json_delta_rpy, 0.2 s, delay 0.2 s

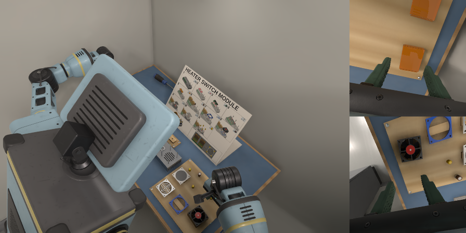R 420 -258 123, 1 1 -100, 6 100 1, 52. L 466 589 63, 1 -1 -100, -2 100 -1, 65. Base. Camera 90 -377 973, 43 48 -76, 77 -64 4

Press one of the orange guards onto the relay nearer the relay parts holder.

{"left": {"position": {"x": 0.0, "y": 0.2, "z": -2.2}}}
